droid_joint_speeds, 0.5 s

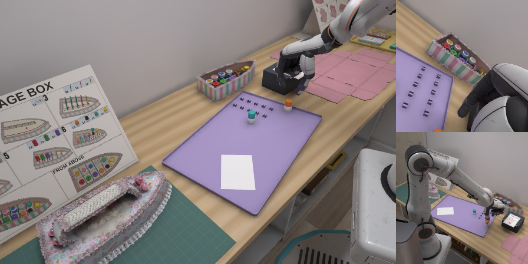R joints 53 -2 137 58 22 -91, 406 -319 92, 3 -3 -100, 91 -42 4, 21, tips 22 37 176, 22 97 178, 9 62 105, -14 57 94, -30 55 84. Torso joints 485. Base. Camera 326 534 570, 36 -68 -64, -90 -42 -5

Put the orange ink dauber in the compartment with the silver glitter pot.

[-0.01, -0.02, 0.09, 0.16, 0.01, -0.23, 0.84, 0.000, 0.000, 0.000, 0.000, 0.000, 0.000, 0.000, 0.000, 0.000, 0.000, 0.000, 0.000, 0.000, 0.000, 0.000, 0.000, 0.000, 0.000, 0.000]
